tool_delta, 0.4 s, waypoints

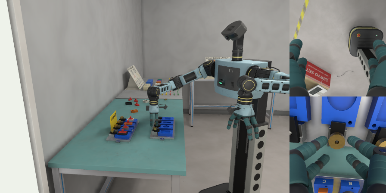R 48 562 1444, -1 100 1, -2 1 -100, 31, tips 19 -24 131, 19 24 131, -19 23 131, -19 -23 131. L 434 422 955, 0 100 0, -37 0 93, 112, tips 19 66 131, 19 -66 131, -19 -66 131, -19 66 131. Base. Camera 621, -1 25 97, 100 3 0

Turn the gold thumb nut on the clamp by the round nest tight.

R509516499500499376501t500499500i500500500m500500500r500500500 L500500500500500500500 B500500500
